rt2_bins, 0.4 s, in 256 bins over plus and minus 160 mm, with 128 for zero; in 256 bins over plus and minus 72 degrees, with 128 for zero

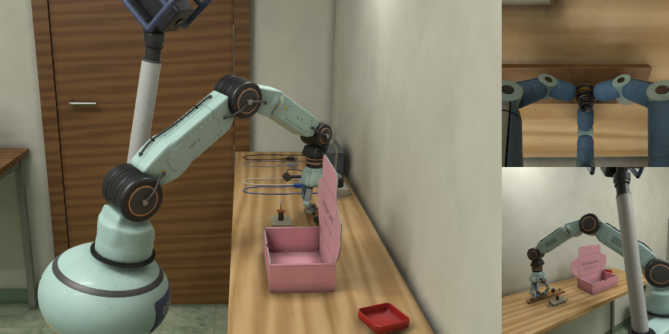R 423 422 24, 1 1 -100, 40 92 1, 20, tips 0 -19 132, 16 9 133, -15 9 132. Base. Camera 394 -1421 681, -9 96 -27, 100 9 0

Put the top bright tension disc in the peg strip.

0 128 128 128 128 128 128 209 128 123 130 133 131 130 124 131 129 128 128 128
